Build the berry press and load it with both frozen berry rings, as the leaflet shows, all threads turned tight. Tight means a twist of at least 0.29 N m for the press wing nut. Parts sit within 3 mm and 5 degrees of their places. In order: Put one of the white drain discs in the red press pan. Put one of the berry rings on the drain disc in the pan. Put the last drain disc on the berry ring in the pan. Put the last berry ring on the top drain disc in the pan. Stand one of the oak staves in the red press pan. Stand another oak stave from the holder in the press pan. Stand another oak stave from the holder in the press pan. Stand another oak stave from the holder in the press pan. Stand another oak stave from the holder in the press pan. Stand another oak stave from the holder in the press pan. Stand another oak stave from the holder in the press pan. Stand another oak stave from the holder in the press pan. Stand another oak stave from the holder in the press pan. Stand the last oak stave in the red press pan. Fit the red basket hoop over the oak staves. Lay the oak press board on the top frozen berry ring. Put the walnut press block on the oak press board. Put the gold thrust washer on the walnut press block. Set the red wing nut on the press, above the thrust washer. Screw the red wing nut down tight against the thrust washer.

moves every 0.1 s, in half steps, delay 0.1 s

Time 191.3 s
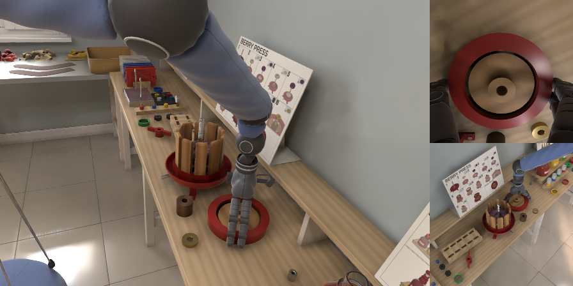C530 R531663422500600499486499401152t500392666i515604670m485604670e481511350

Ri500495502m500495502
Rt500513507i500487506m500487506
Rt500523510i500478509m500478510
R496498502498500501500t500526511i500477510m500477510
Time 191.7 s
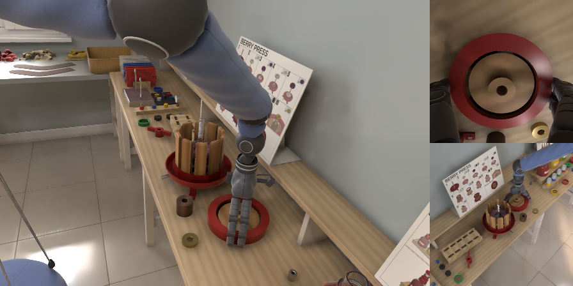C530 R531663422500600500486500401152t500394668i515603670m485603670e480511349

Ri500478509m500478509
hold
hold
R497484499t500524510
R497468499
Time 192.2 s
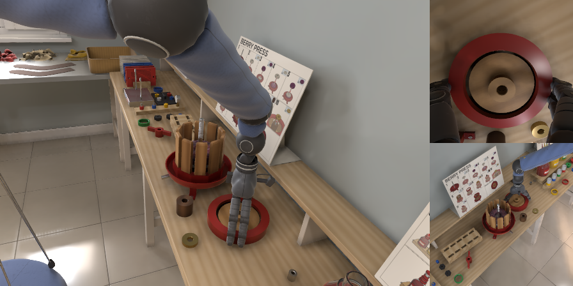C530 R531663422500600499486499401152t500396668i515601671m485601671e481511350

R498456501
R495448504
R493442503
R490438498500498500500
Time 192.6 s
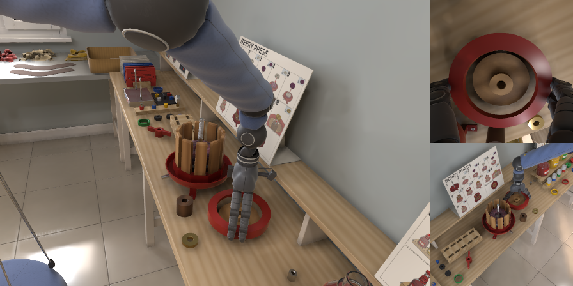C530 R531656422500600499486499401152t500395668i515601671m485601671e480507347

R484424498500494500500
R478410499500490500500e491456480
R473398503500490500500e489452476
R469396505498490501500e489452481
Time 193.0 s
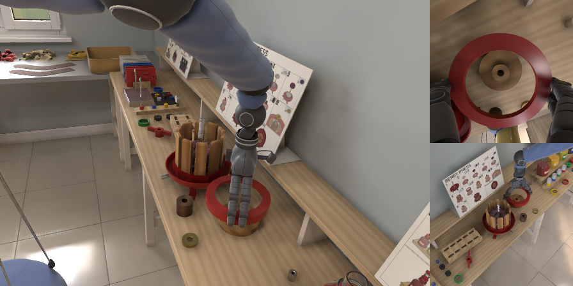C530 R528641421500600499491499400152t500395668i515601672m485601671e478499341

R467394515498488501500e491456484
R466398522499488503500e493458494
R466400531499488503500e496458500
R461406541498488501500e499460512
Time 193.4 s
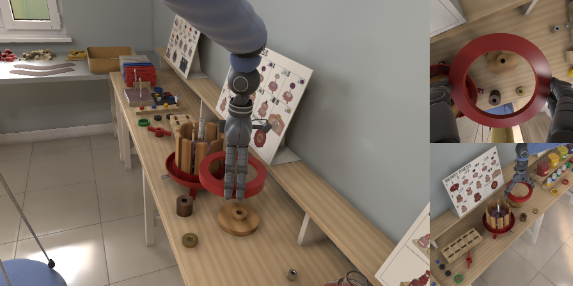C530 R522620424501600499499499400152t500395668i515601672m485601671e475488336

R460414557500488500500e504460529
R457426570501486502500
R457442580499488503500
R458456589498490501500
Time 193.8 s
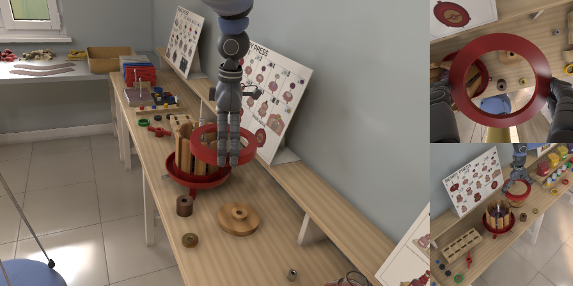C530 R513603435501600500508500400152t500395668i515601672m485601671e475480340

R458470598500488500500e520482579
R460482597501488502500e520488583
R462496596501488502500e520500583
R463510593500488500500e519506586
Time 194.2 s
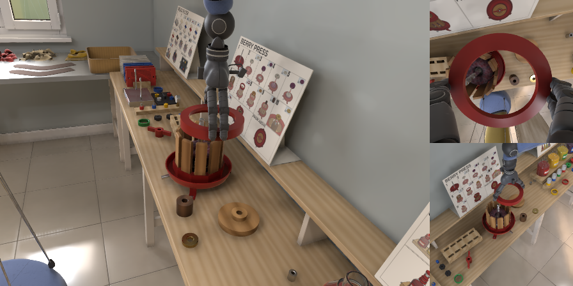C530 R505597454500600499516499401152t500395668i515601672m485601671e479475356

R467534583502486499500e517520578
R472552565502486499500e515532563
R481556537502490499500e511536545
R491544515502494499500e507530521
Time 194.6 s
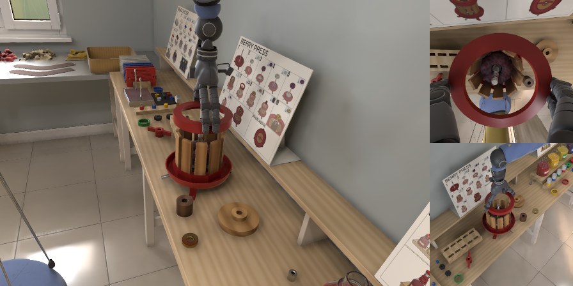C530 R498605472500600498526498403152t500395668i515601672m485601671e483478373

R496520502e503520503
Re501510497
hold
hold
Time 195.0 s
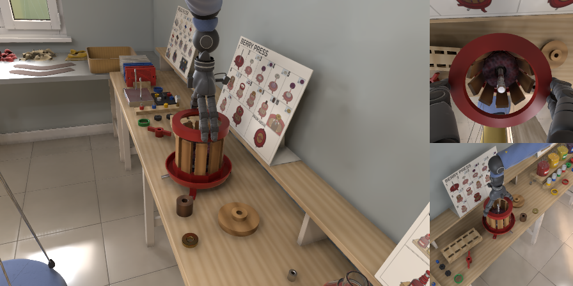C530 R498612474500600499529499404152t500395668i515601672m485601671e484482376

hold
hold
hold
hold
hold
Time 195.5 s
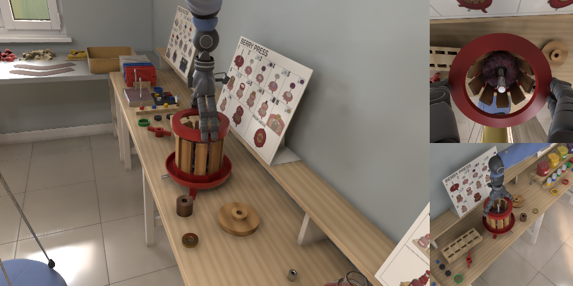C530 R498612474501600499529499404152t500395668i515601672m485601671e484482376

R497506499
R501516497499500503500
R501522497
R501518502
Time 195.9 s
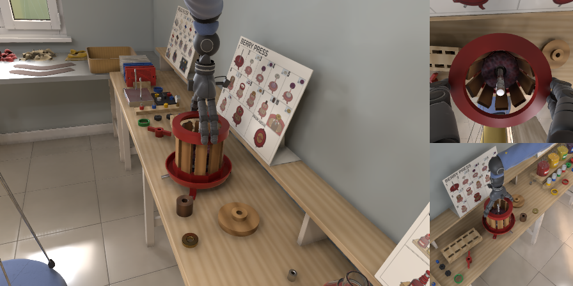C530 R498615474499600499529499404152t500395668i515601672m485601671e484483376

R496520502
R494518501
R496508500
hold
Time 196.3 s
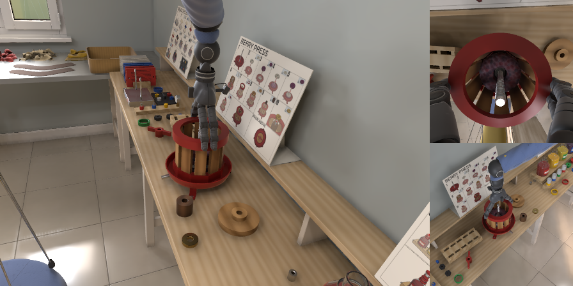C530 R498620474499600499529499404152t500395668i515601672m485601671e484486377

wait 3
R496500502t500512506i500489505m500489505
R496498502t500501500i500500501m500500501
Rt500499499i500501499m500501499
R498494501t500497498i500502498m500502498
R498480501t500496497i500503497m500503497
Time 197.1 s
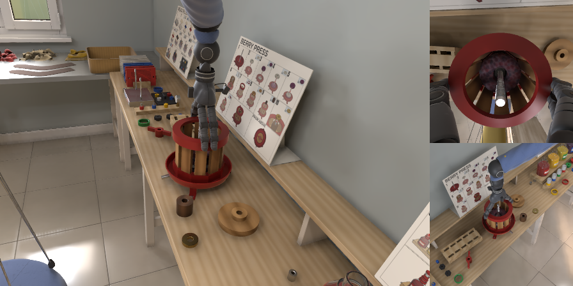C530 R498620474499600499529499404152t500394667i515603671m485603671e484487378

R496462500t500492493i500510492m500510492
R496452500t500490491i500515491m500515491
R496452500e496474495
R498470501t500495496i500507496m500507496
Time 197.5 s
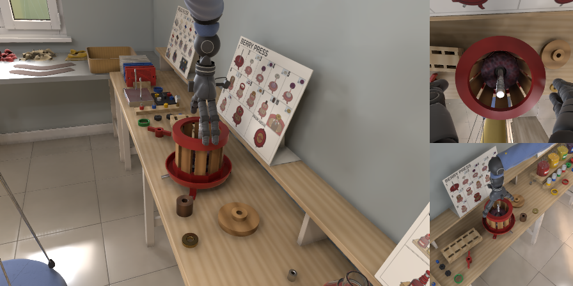C530 R498614474500600499529499404152t500386661i515611664m485611664e484483376

R499488503
hold
hold
R500470496500506500500t500504504i500495502m500495502
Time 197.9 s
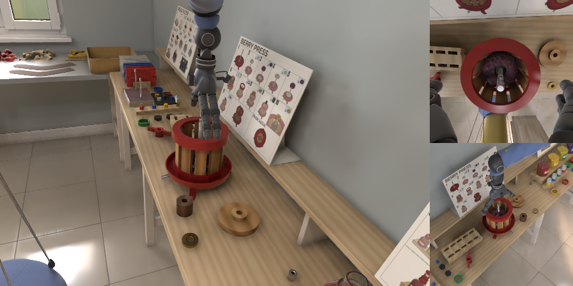C530 R498610474499600499529499404152t500381657i515618660m485618660e483481376

R506444484500512500500t500512511i500487508m500487508
R522438457501520497500t500512511i500488508m500488508
R538456433499524498500t500514510i500489508m500489508
R550484416500524500500t500516510i500487509m500487509e489502431
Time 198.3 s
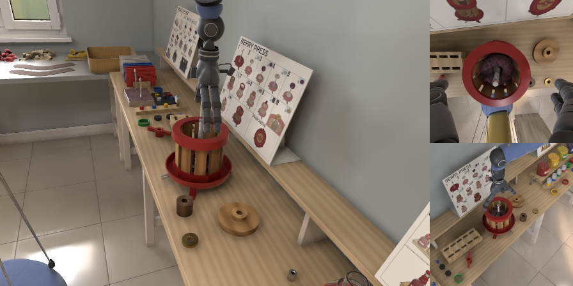C530 R501602469500600499520499402152t500390665i515609666m485609666e482477369

R555508412500522500500t500515509i500487508m500487508e489512431
R553524413500520500500i500487507m500487507e490524439
R549534414498518501500t500509503i500488505m500488505e492528447
R548542417499518498500t500507501i500489503m500489503
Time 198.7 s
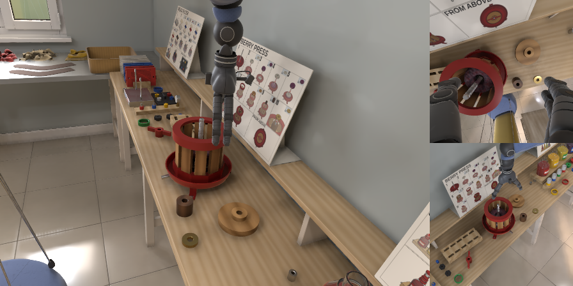C530 R513602451500600500504500400152t500407676i515595676m485595676e479479354

R547548420499518498500i500489501m500489501
R542558427499518498500t500503500i500488500m500488500
R539570435499520498500t500505500i500489500m500489500
R534582443499520498500t500510500i500489500m500489500e501544487
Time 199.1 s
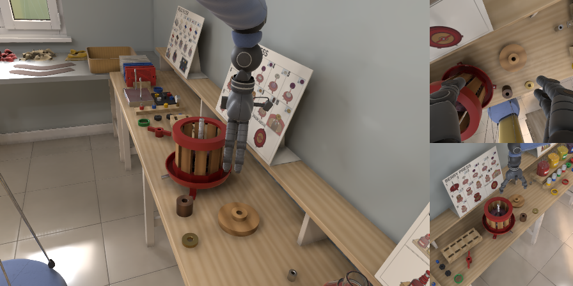C530 R522612435499600500492500400146t500414677i515582679m485582678e478486344

R525590454501520497500t500510500i500489500m500489500
R517594469501520497500t500509500i500489500m500489500
R509594481501518497500t500507500i500489500m500489500
R503578492501512497500t500508500i500489500m500489500
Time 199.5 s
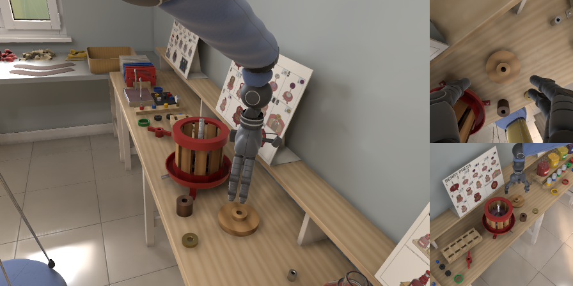C530 R530633423499600500475500403119t500425677i515566678m485566678e478496342

R497556499t500508499i500489500m500489500
R496526502t500509499i500489500m500488500
Rt500509500i500488500m500488500
Rt500510500i500488500m500488500
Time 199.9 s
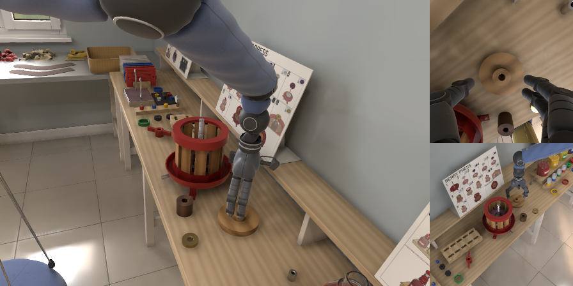C530 R531647422500600500470500405096t500435677i515553678m485553678e479504344

R496496502t500510500i500490500m500490500
Rt500510500i500495500m500495500
Rt500509500i500496500m500497500
Rt500512500m500498500
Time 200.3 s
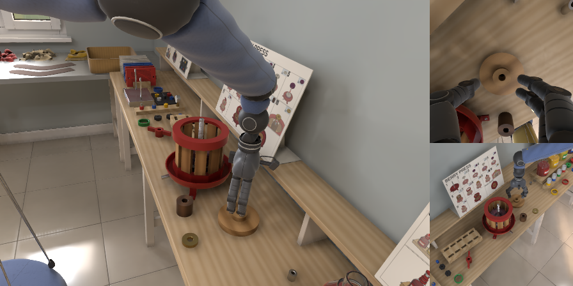C530 R531647422500600500470500405074t500445677i515542678m485542678e479503343

Rt500502499i500496499m500496499
Rt500510498i500490498m500490498
R497498499t500502500i500499500m500499500
R497512499t500511499i500495499m500495499
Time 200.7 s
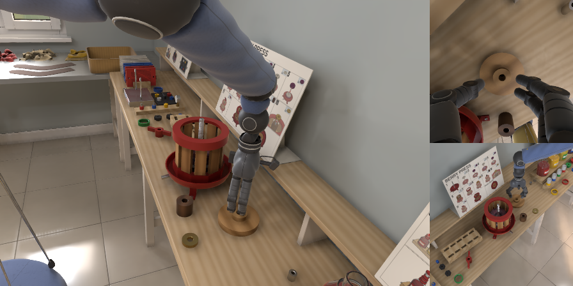C530 R531647422500600500470500405059t500455676i515537678m485537677e479503343

R500526500498502501500t500500501i500505501m500505501e508516523
R500534500e510518526
R498532501t500497501
R497528499
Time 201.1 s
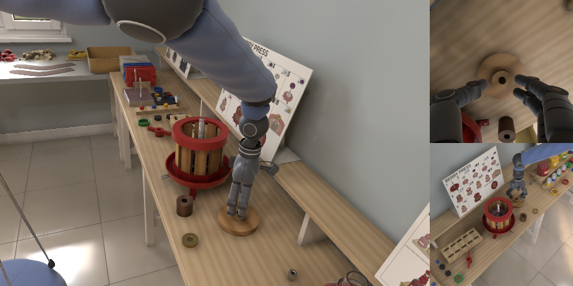C530 R531652422499600500469499405055t500460676i515537678m485537678e480505346

R497520499
R497510499
hold
R496498502
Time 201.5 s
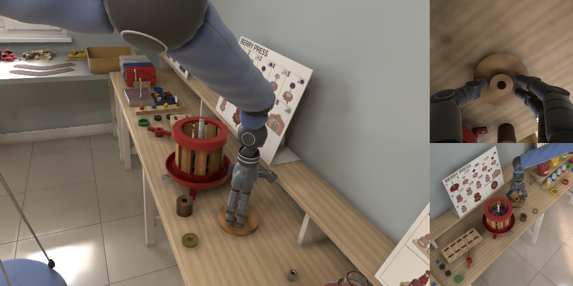C530 R531657422500600500469500405057t500459677i515539678m485539678e480508347

hold
hold
hold
Rt500505500i500495500m500495500
hold
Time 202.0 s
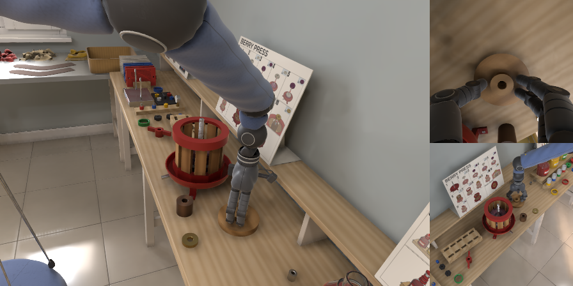C530 R531657422500600500469500405057t500459677i515539678m485539678e480508347

Rt500505500i500495500m500495500
Rt500505500i500495500m500495500
Rt500505500i500495500m500495500
Rt500505500i500495500m500495500
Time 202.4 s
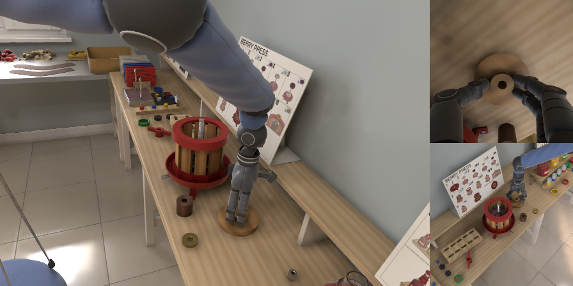C530 R531657422500600500469500405046t500464677i515533678m485533678e480508347

Rt500505500i500495500m500495500
Rt500505500i500500499m500495500
Rt500503499i500498499m500498499
Rt500508497i500493498m500495498
Rt500514496i500488498m500490497
Rt500515495i500488497m500489497
hold
Rt500515496i500488497m500489497
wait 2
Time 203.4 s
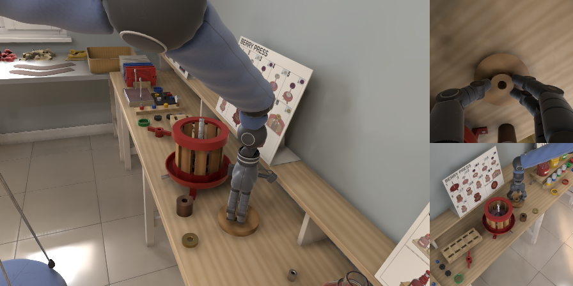C530 R531657422500600500469500405037t500469676i515529678m485528678e480508347

R498476501
R498456501
R498440501500498500500
R496430502500496500500
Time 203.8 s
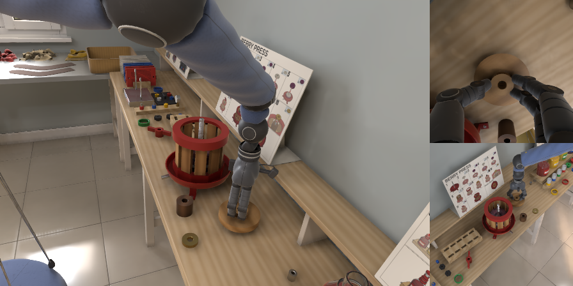C530 R531653422500600500469500405037t500469676i515529678m485528678e480506346

R494414507500492500500
R490402513500490500500e496454495
R485396520498490501500e497450497
R481394526498488501500e497450503
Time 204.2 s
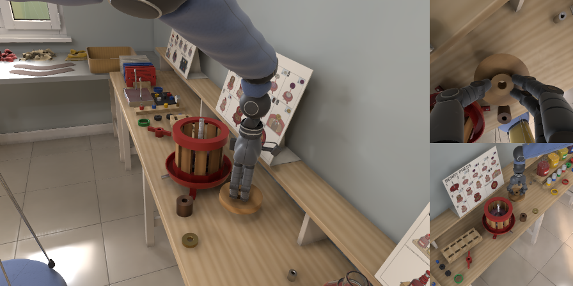C530 R531637423500600500474500403037t500469676i515529678m485528678e478498342

R477398537498488501500
R472406545498488501500
R465410555500488500500
R460418562501488502500
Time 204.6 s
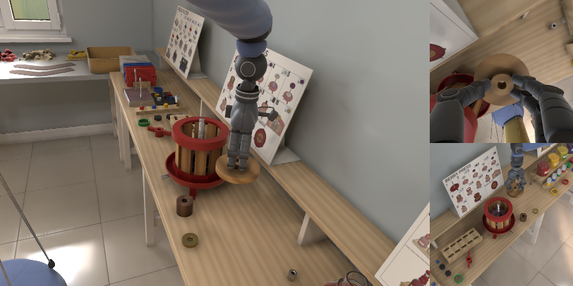C530 R525613431501600500484500401037t500469676i515529678m485528678e477487342

R456428568499488503500
R452434574498488501500e510468548
R449442577500490500500e510468552
R446450581500490500500e510472557
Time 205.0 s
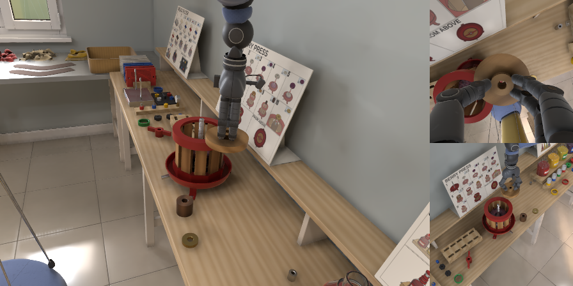C530 R517600444501600500491500400037t500469676i515529678m485528678e478479348

R444456582501490502500e510478561
R445460584501488502500
R445472584500486500500
R446488581500486500500e508480571
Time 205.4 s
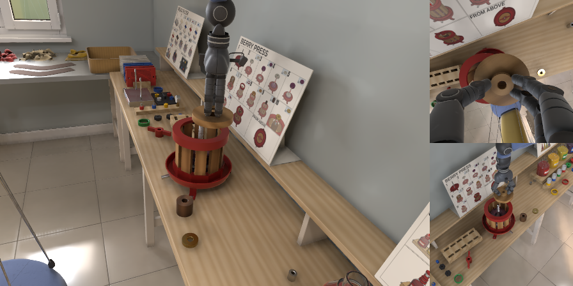C530 R505590464500600500501500400037t500469676i515529678m485528678e480473360

R460510557501490502500e503476560
R477524532501492502500e502490539
R491518509
R496504502
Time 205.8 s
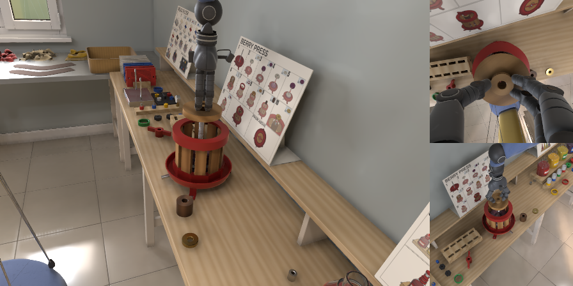C530 R498594474500600500508500400037t500469676i515529678m485528678e480469373

hold
hold
hold
R496506502499500498500
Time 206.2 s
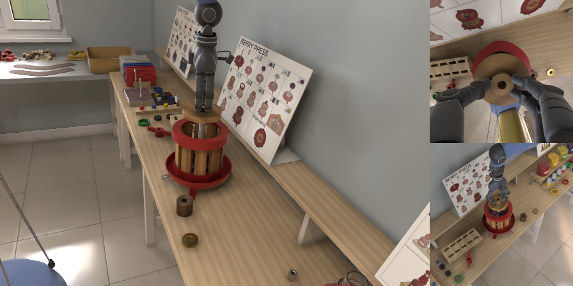C530 R498594474500600500508500400037t500469676i515529678m485528678e481469373

R497518503
R496526502
R496528502
R496544500
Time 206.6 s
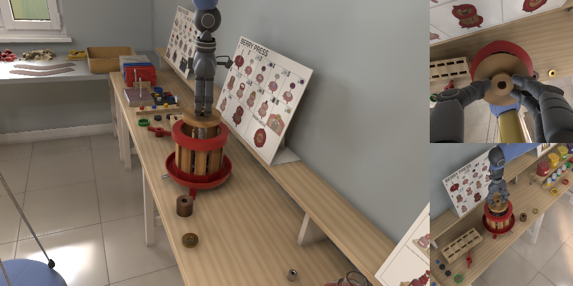C530 R498599475500600500508500400037t500469676i515529678m485528678e481471375

R496560502
R496576500e511546515
R498578501e510546517
R496564502
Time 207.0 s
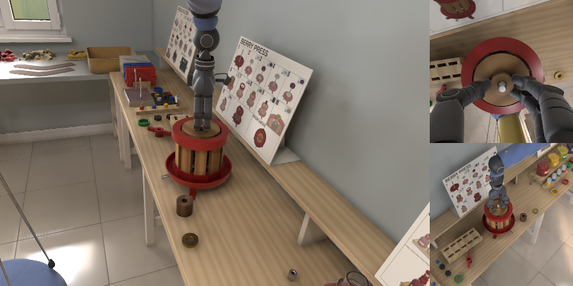C530 R498614475500600499508499400037t500469676i515529678m485528678e483479377

R496546500
R496530500
R496526500
R496512502
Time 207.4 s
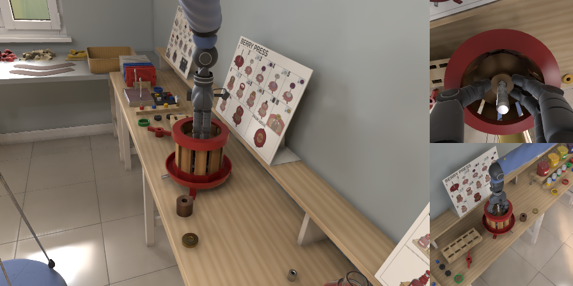C530 R498624474500600500508500400037t500469676i515529678m485528678e484485379

hold
R496496502
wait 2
Rt500511497i500491498m500492498
Rt500504499i500497499m500497499
R498494501t500499500i500501500m500501500
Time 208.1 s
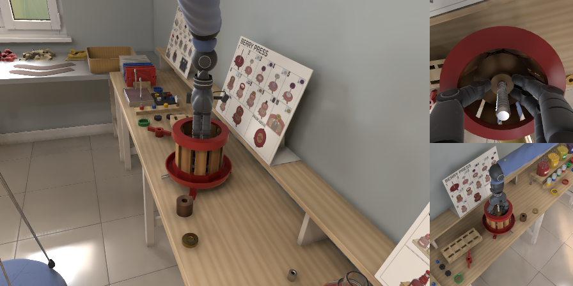C530 R498626475500600500508500400038t500469676i515529678m485528678e485487379

R498492501t500498500i500502500m500502500
R496482502t500497500i500503500m500503500
R496470502i500502500
R498458501i500502500m500502500
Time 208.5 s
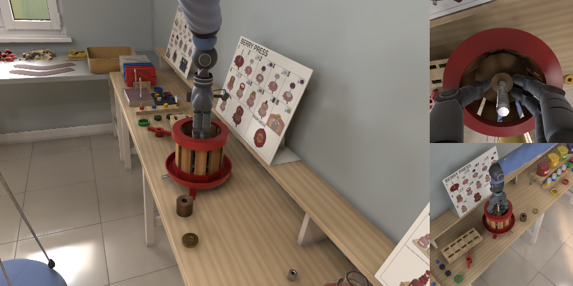C530 R497623475500600500508500400043t500466677i515532678m485531678e485486379

R497452499m500502500
R497454499
R498464501e496478502
R498478501e498488501
